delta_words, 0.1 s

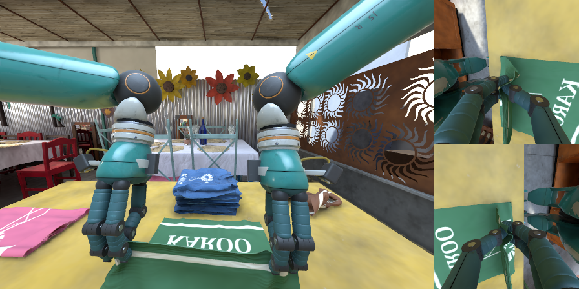R 88 186 164, -3 94 -33, -4 -33 -94, 0, tips 0 -5 146, 12 -1 146, -12 3 146. L -137 177 176, -2 94 -34, 5 34 94, 0, tips 0 0 144, 12 -4 147, -12 -4 147. Base. Head 0 10. Camera 1099, 0 17 98, 100 0 0

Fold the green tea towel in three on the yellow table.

R left 1 up 10 near 20 tipaway 3t500526484i500482490m500481490 L left 2 up 9 near 19 tipaway 3 open 1t500479487i500521488m500521488
